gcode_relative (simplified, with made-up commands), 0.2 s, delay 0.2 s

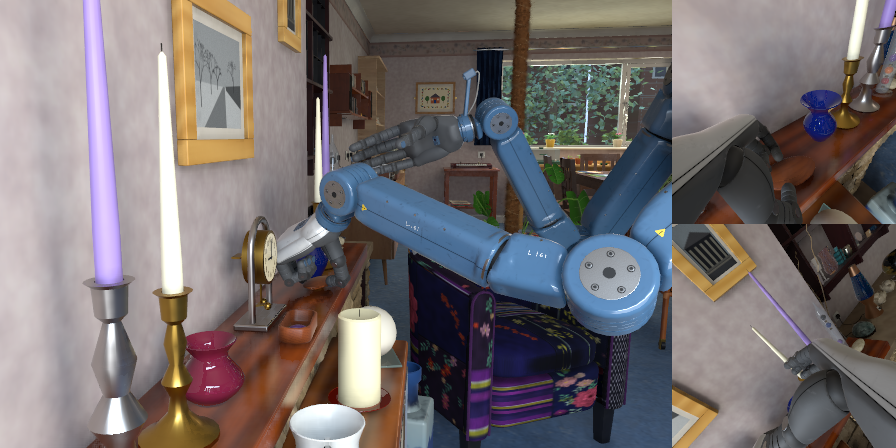R 762 -158 292, 69 67 -28, 67 -74 -11, 136, tips 21 -15 175, 30 148 177, 6 149 178, -18 150 173, -40 147 146. L 875 -12 12, -11 -40 -91, -96 27 0, 26, tips 24 -34 155, 23 -99 157, 9 -63 95, -14 -59 85, -31 -58 77. Camera 660 1117 315, 15 -98 -15, -99 -15 0

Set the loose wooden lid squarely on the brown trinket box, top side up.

T1 G91 G1 X-0.5 Y0.1 Z0.4
T2 G91 G1 X-26.6 Y35.3 Z9.4 A0.0 B0.0 C3.3 S10.8
T2 M100 (thumb) 0.1 -1.0 -0.5
T2 M100 (index) 0.5 1.1 -0.8
T2 M100 (middle) 0.0 0.1 -0.9
T2 M100 (ring) 0.1 -0.3 -0.9
T2 M100 (little) 0.1 -1.1 -2.3
